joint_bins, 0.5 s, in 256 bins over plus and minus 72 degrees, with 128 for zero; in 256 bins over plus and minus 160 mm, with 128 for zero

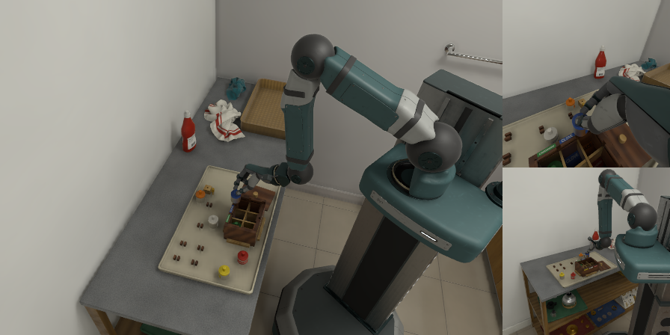R joints 69 62 129 -64 52, 260 -424 146, 59 -22 -77, -31 -95 3, 0, tips 16 38 124, 16 59 125, 7 44 63. Torso joints 771. Base. Camera 810 160 1047, -51 -49 -70, -74 67 6

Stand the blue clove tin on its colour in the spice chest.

124 131 132 121 128 0 128 128 128 128 128 128 128 128 128 128 128 128 128
